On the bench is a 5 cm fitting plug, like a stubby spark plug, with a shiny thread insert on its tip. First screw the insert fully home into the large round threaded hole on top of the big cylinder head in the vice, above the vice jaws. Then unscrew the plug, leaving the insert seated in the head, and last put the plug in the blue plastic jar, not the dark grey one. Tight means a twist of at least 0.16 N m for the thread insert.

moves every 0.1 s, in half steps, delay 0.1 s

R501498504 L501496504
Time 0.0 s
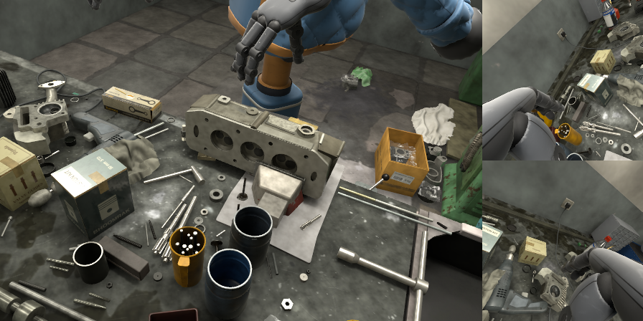C543 R437571447500600500413500450096t517487622i529606624m506607625r482607621e439509535 L515569383500600500587500549096t517513622i529394623m506393625r482393621e604558407

hold
Lr501511502
Lr504542495
Lr505564468
Lr504554450
Lr501527455
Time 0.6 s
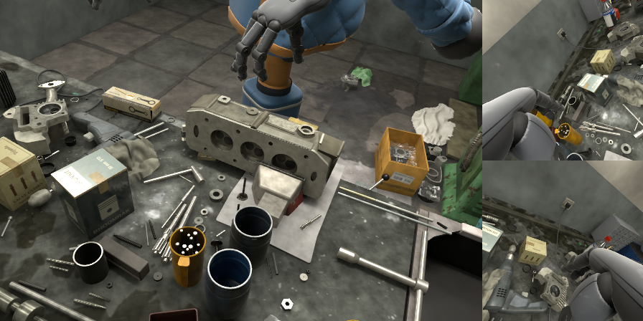C543 R437571447500600500413500450096t517487622i529606624m506607625r482607621e439509535 L515569383500600500587500550096t517513622i529394623m506393625r486434616e604558407

hold
Lr500501492
Lr500499494
L500500506500504500500t500494502i499506501m500506500
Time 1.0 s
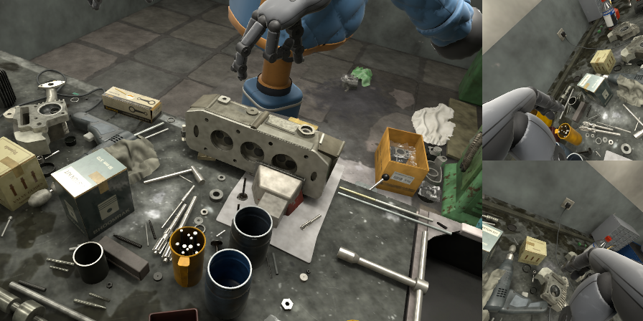C543 R437571447500600500413500450096t517487622i529606624m506607625r482607621e439509535 L515569383500600500587500549096t517513622i529394623m506393625r487461571e604558407

L497502509500508500500t500489502i499511501m500512500r500499497
L492506513500514500500t500488502i499511501m500512500
L489508516500522500500t500488500i499512500m500512500
L489510518500528500500t500490500i499512500m500512500
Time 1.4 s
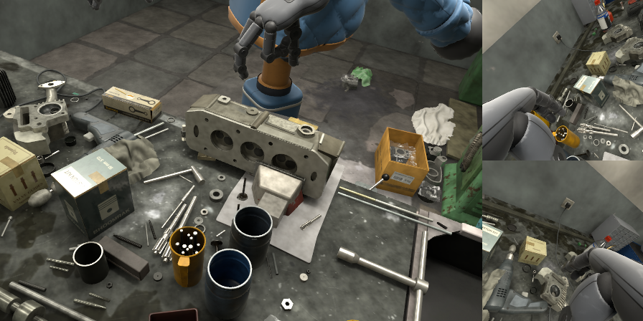C543 R437571447500600500413500450096t517487622i529606624m506607625r482607621e439509535 L514570385500600500590500544083t517503624i528404625m506403625r487460567e604558407

L488510521502532499500t500491500i499511500m500512500
L487512523502534499500t500489500i499511500m500512500
L487510523500536500500t500489500i499512500m500512500
L487512523500534500500t500491500i499506500m500510500
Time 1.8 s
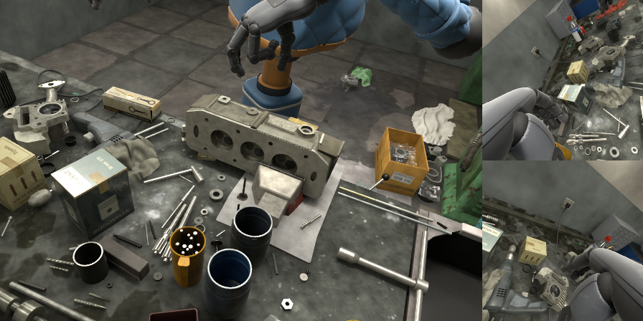C543 R437571447500600500413500450096t517487622i529606624m506607625r482607621e439509535 L511573389501600501598499521058t517492624i527417625m506417625r487460567e603557406

L486512522502534499500t500491500i500505500m500505500
L486512522502534499500t500498499i500503499
L486510522502534499500t501486497i499511498m500508498r500500498
L486512522502534499500t500498500i500502500m500501500r500501500
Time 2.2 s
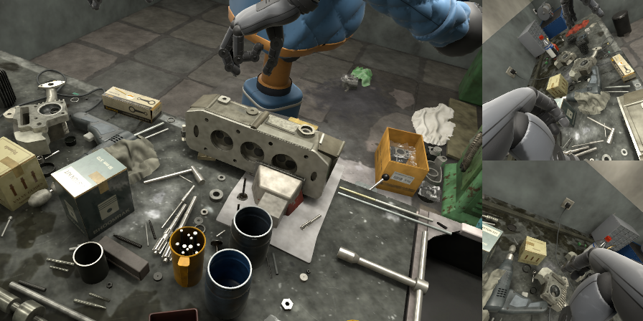C543 R437571447500600500413500450096t517487622i529606624m506607625r482607621e439509535 L508577393502600501600498494039t517481624i526426625m506426625r487460567e601555404

L486512522500534500500t500489499i500504500m500505499r500500499
L487512523500534500500t499504501i500496501m500497501r500500501
L487510523502534499500
L486510522501534497500
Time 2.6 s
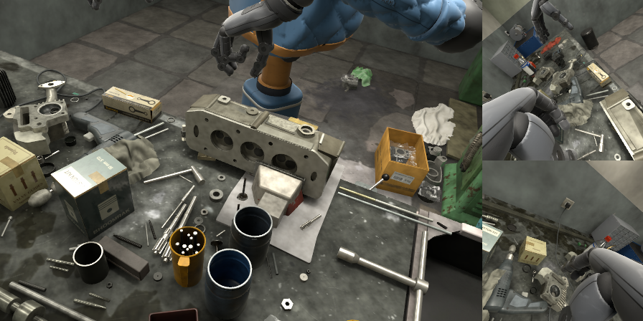C543 R437571447500600500413500450096t517487622i529606624m506607625r482607621e439509535 L505580397503600501595497468027t517474623i526430624m506430624r487460566e597552401

L486512522501534497500
L489512523502534499500
L487512523500534500500
L486512522500534500500
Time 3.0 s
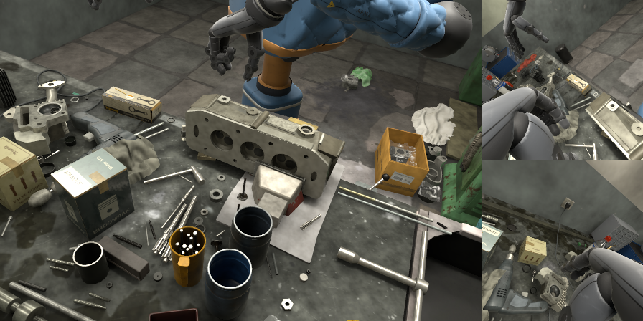C543 R437571447500600500413500450096t517487622i529606624m506607625r482607621e439509535 L502583401505600502584497446035t517479623i526428625m506428625r487460567e589555399

L487512523502534499500
L487512523502534499500
L486512522500534500500
L486512522500534500500
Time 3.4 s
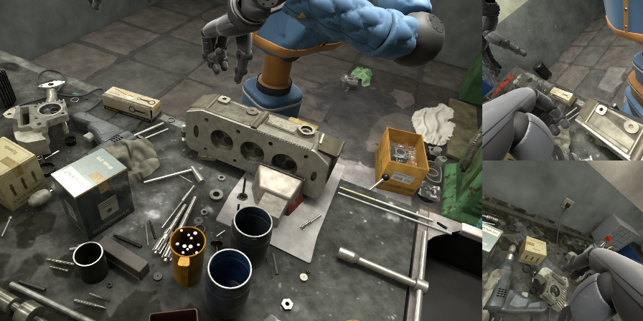C543 R437571447500600500413500450096t517487622i529606624m506607625r482607621e439509535 L498587406506600501564497424035t517479623i526428625m506428625r487460567e579560399

L487510523501534497500
L487510523501534497500
L486512522502534499500
L486512522500534500500e456504502
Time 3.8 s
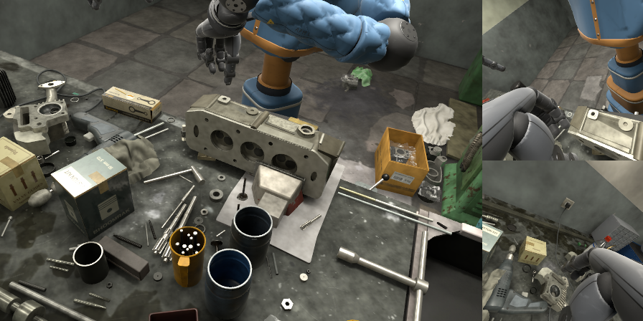C543 R437571447500600500413500450096t517487622i529606624m506607625r482607621e439509535 L495590410507600500542497409035t517479623i526428625m506428625r487460567e569563400

L486512522500532500500e461494498
L487512523502532499500e461490496
L487512523502534499500e459488497
L486512522500534500500e458488499
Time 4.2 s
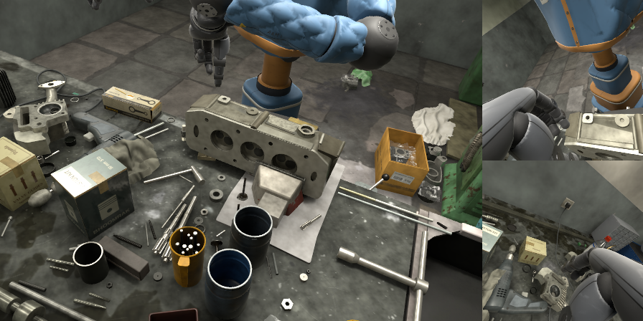C543 R437571447500600500413500450096t517487622i529606624m506607625r482607621e439509535 L491593414507600500517498401035t517479623i526428625m506428625r487460567e560563399

L486510522500534500500e458488501
L487512523502534499500e458488501
L486512522501534497500e456486502
L486512522499534498500e457486504
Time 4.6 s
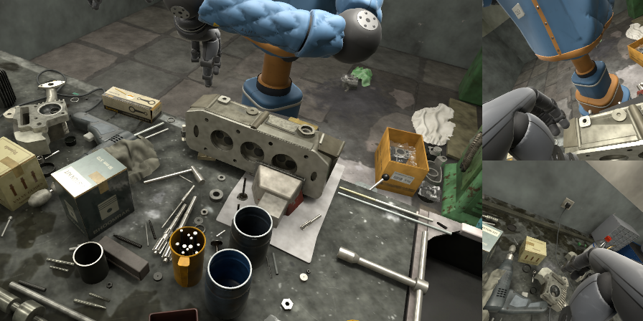C543 R437571447500600500413500450096t517487622i529606624m506607625r482607621e439509535 L488597419508600499490499401035t517479623i526428625m506428625r487460567e552560399

L487510523500534500500e458488506
L481516532502530499500e454488509
L474526541500526500500e449488513
L462536551500516500500e444490517
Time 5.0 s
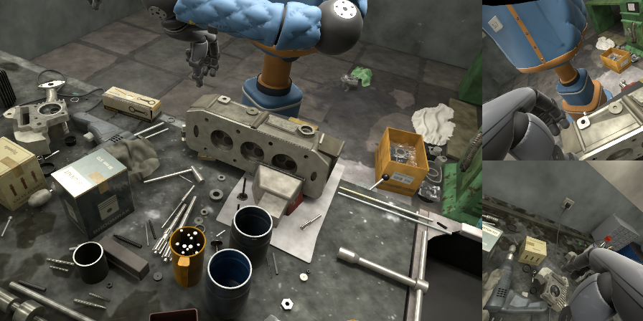C543 R437571447500600500413500450096t517487622i529606624m506607625r482607621e439509535 L484600424508600497465501406035t517479623i526428625m506428625r487460567e542557400

L455544561500506500500e444506527
L457540561e450518534
L465534552
L475526538
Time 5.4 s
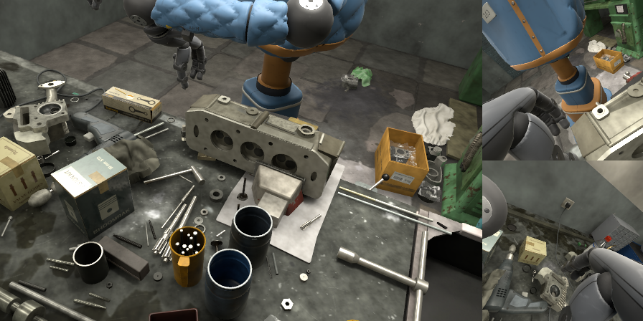C543 R437571447500600500413500450096t517487622i529606624m506607625r482607621e439509535 L475610436509600497457501410035t517479623i526428625m506428625r487460567e531558406

L484516527
L492506515
L498500507
hold
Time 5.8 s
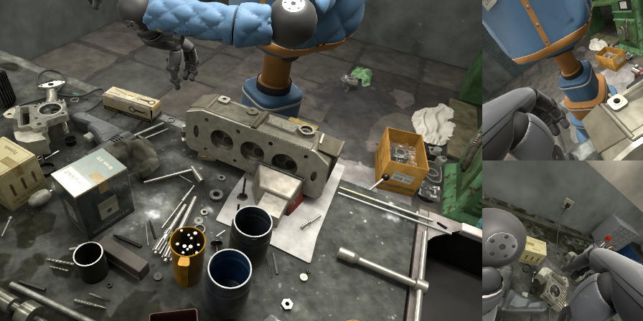C543 R437571447500600500413500450096t517487622i529606624m506607625r482607621e439509535 L471614441509600497457500409035t517479623i526428625m506428625r487460567e526561410

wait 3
L501494504
hold
L503496503
L503496503
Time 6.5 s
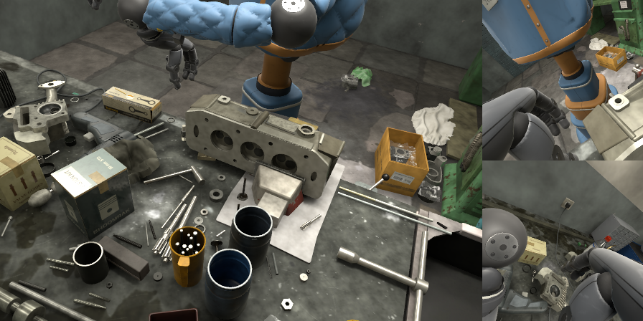C543 R437571447500600500413500450096t517487622i529606624m506607625r482607621e439509535 L471614442508600497458500409035t517479623i526428625m506428625r487460567e526561410

hold
hold
L501506504
L501518504
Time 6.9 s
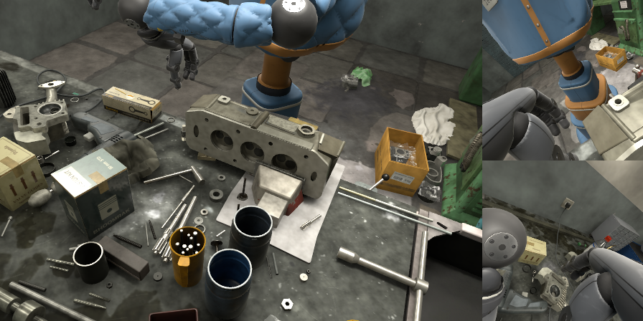C543 R437571447500600500413500450096t517487622i529606624m506607625r482607621e439509535 L471614442508600497458500409035t517479623i526428625m506428625r487460567e526561410

L501538504
L499560503
L501576504
L501582504
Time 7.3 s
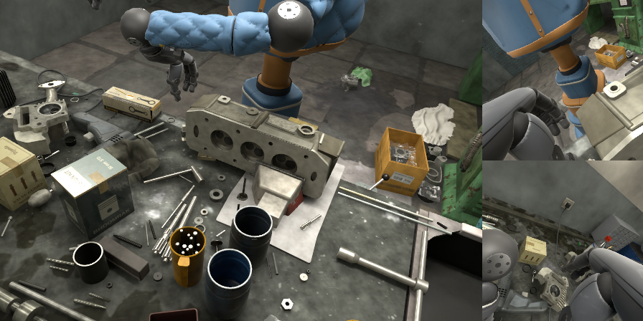C543 R437571447500600500413500450096t517487622i529606624m506607625r482607621e439509535 L470625442508600497458501409035t517479623i526428625m506428625r487460567e526564413

L501578504
L501564504
L501546502
L503530501
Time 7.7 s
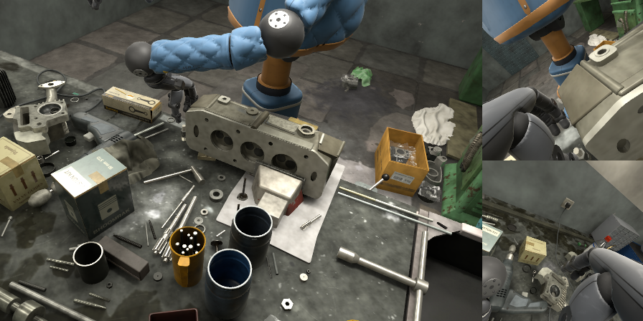C543 R437571447500600500413500450096t517487622i529606624m506607625r482607621e439509535 L470642442509600497458501409035t517479623i526428625m506428625r487460567e524570419

L501514504
L501504502
hold
hold
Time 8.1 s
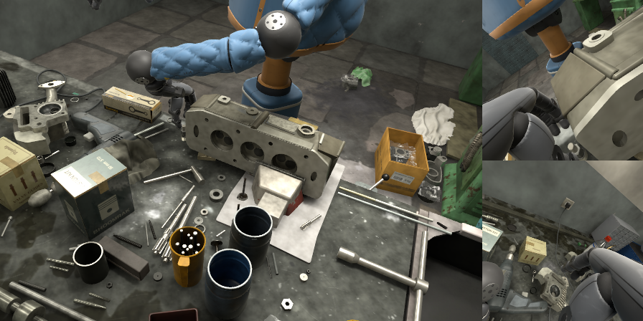C543 R437571447500600500413500450096t517487622i529606624m506607625r482607621e439509535 L470645442508600497457501409035t517479623i526428625m506428625r487460567e523572421

Lt500499500m500501500
L501504502t500498500i500502500m500502500
L501516502t501490498i500505499m500505498r500500499
L501526502t500498500i500502500m500502500r500500501
L501530502t500496500i500502500m500502500r500501500
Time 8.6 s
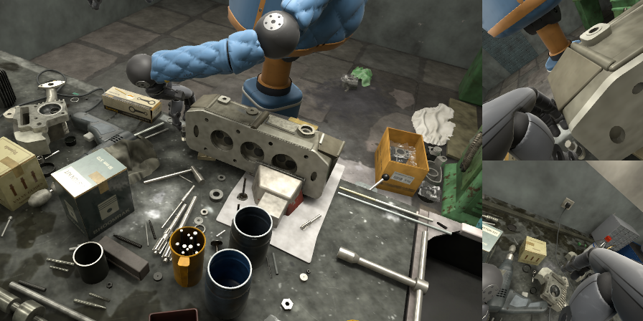C543 R437571447500600500413500450096t517487622i529606624m506607625r482607621e439509535 L470648442508600497458501409027t517474623i526431624m506431624r487460566e522572422

L501528502t501484496i499508498m500508498r500500498
L501522502t500499500i500501500m500501500r500500499
L503514501t501488497i499507499m500507498r500499498
L503508501t499509503i500497502m500497502r500500502
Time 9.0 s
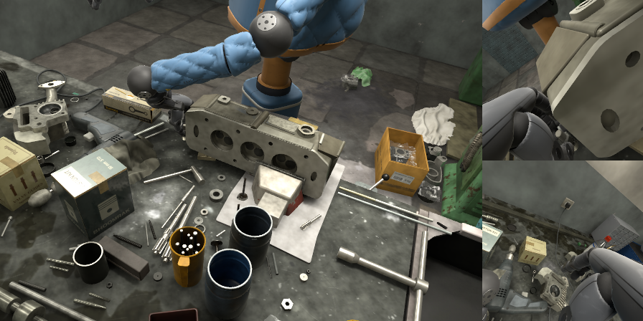C543 R437571447500600500413500450096t517487622i529606624m506607625r482607621e439509535 L470654442508600497458501409016t517467622i525434624m506435623r487460565e520574426

Lt500507502i500498501
Lt499510502
Lt500504501
Lt500501500
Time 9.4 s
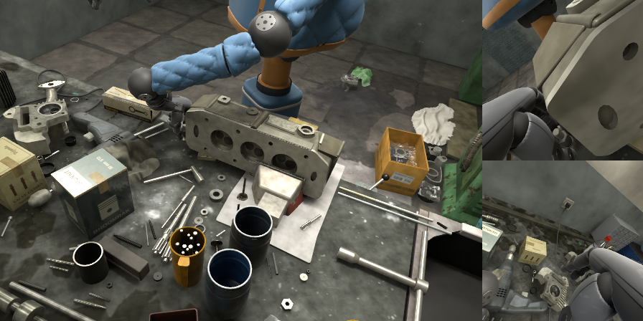C543 R437571447500600500413500450096t517487622i529606624m506607625r482607621e439509535 L470655442508600497458501409025t517474624i525433625m506433625r487460567e519575427

L501496504t500496500i500504500m500503500
L502496506t500493500i499506500m500505500
L503496508m500506500
Lt500495500i499506500m500506500
L504498505t500495500i499506500m500506500
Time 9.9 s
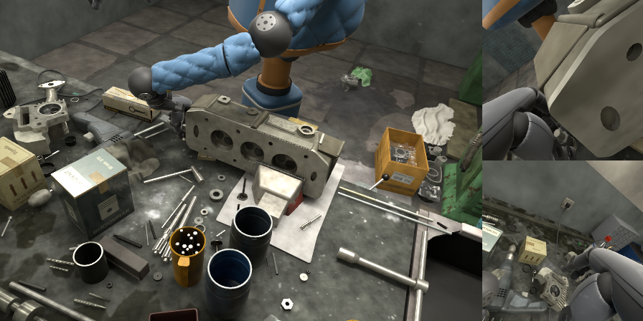C543 R437571447500600500413500450096t517487622i529606624m506607625r482607621e439509535 L470655442508600497458500409016t517469624i525437625m506437625r487460567e519575427

Lt500499500i500502500m500506500
Lm500506499
Li500500499m500506500
Lt501494498i500505498m500501499
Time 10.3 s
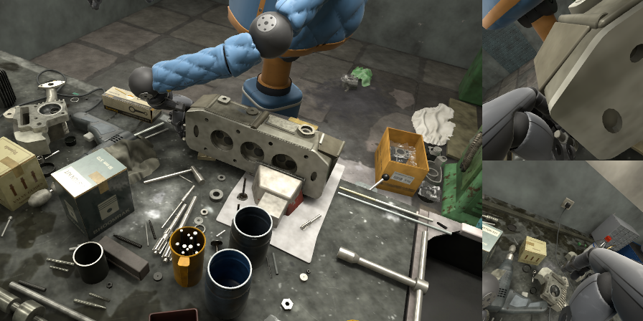C543 R437571447500600500413500450096t517487622i529606624m506607625r482607621e439509535 L470655443508600497458500409010t516468624i525439625m506444625r487460567e520575427

Lt501487497i499508498m500502499r500500498
Lt501485496i499509498m500503498r500500497
Lm500504498
Lt502487496r500500497
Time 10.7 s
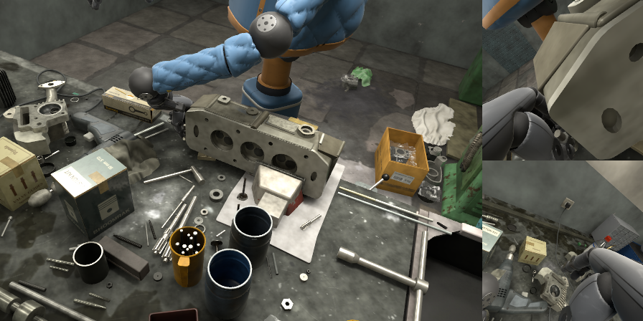C543 R437571447500600500413500450096t517487622i529606624m506607625r482607621e439509535 L470655443508600497458501409008t516466624i525440625m506445625r487460566e520575427

Li499509497m500505497r500500497
Lr500500497
Lt503487496r500500497
Lt503486496r500500497
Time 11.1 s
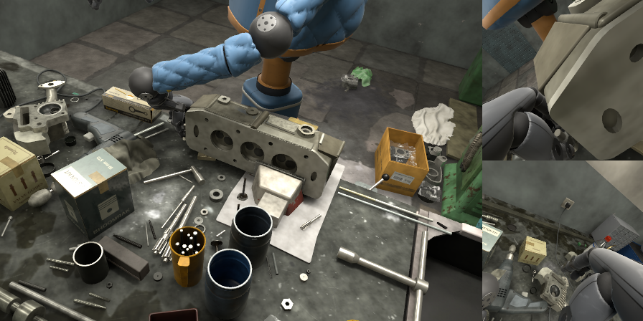C543 R437571447500600500413500450096t517487622i529606624m506607625r482607621e439509535 L470655443508600497458501409007t516466624i525440625m506445624r487460562e520575427

L501494502i499510497
L501482502r500499497e499490490
L503466501t502485495e506484479
L503442501i499511496
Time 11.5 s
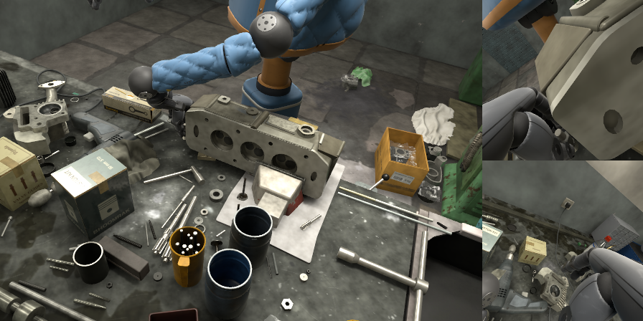C543 R437571447500600500413500450096t517487622i529606624m506607625r482607621e439509535 L470654443508600497458500409007t516466624i525440626m506446624r487460559e520574426

L503422503t502484495r500499499
L501406504t503483495i499512496m500505498
L501398502r500499499
L501396502t503483494r500499499
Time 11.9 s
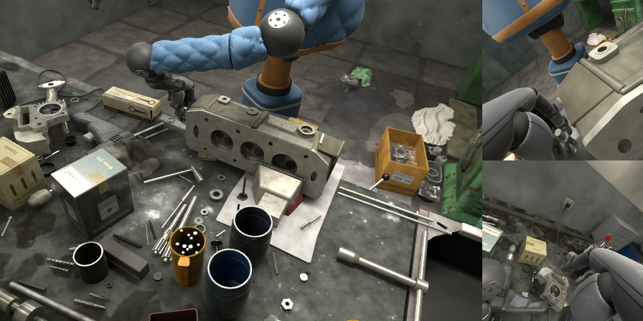C543 R437571447500600500413500450096t517487622i529606624m506607625r482607621e439509535 L470638443508600496457500409007t516466624i525440625m506446624r487458557e524569418

L501400502e501462472
L501416502
L501434504
L501452504
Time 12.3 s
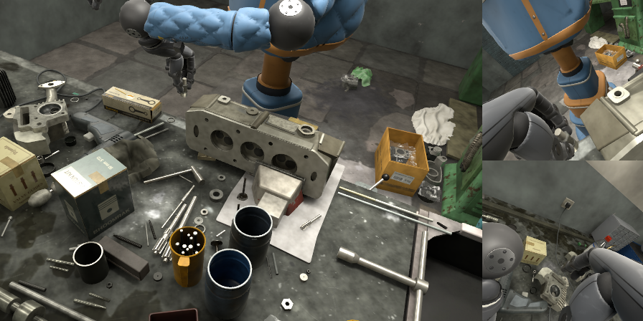C543 R437571447500600500413500450096t517487622i529606624m506607625r482607621e439509535 L470617443508600496458500409006t516465624i525440626m506446624r486457556e526562411

L501466502
hold
L503494503
hold
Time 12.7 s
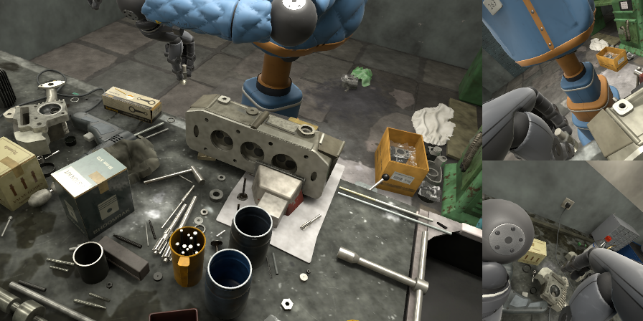C543 R437571447500600500413500450096t517487622i529606624m506607625r482607621e439509535 L470610443508600497458500409006t516465624i525440626m506446624r486457556e526559410

hold
L510496499500496500500
L523494492500490500500
L535490486500482500500
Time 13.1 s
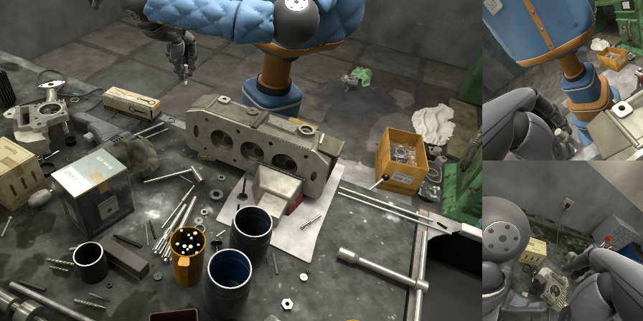C543 R437571447500600500413500450096t517487622i529606624m506607625r482607621e439509535 L472610442508600497460500408006t516465624i525440626m506446624r486457556e527560409

L545486483501474502500
L556486479503470501500
L562488477502466499500
L563488475500464500500
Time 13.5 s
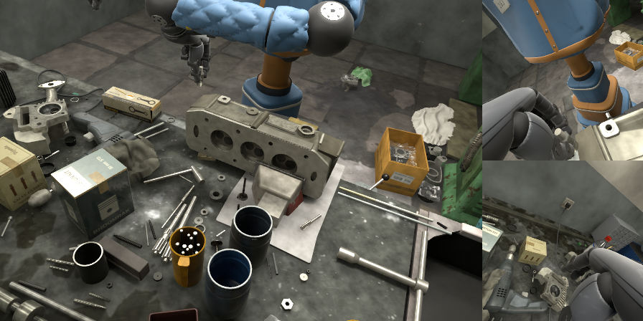C543 R437571447500600500413500450096t517487622i529606624m506607625r482607621e439509535 L483608437508600499479501402006t516465624i525440626m506446624r486457556e541560402

L563488475500466500500e592480473
L564490476502466499500e592472478
L562492477503466501500e594468483
L561494475503464501500
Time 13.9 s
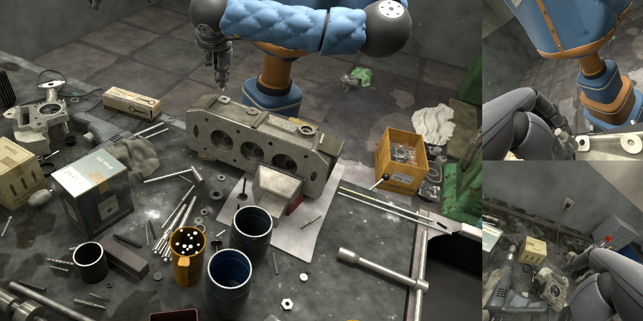C543 R437571447500600500413500450096t517487622i529606624m506607625r482607621e439509535 L497606431508600502507502400006t516465624i525440626m506446624r486457556e563555396

L563494475502464499500
L566496476500466500500
L564498476500466500500
L564500476502466499500
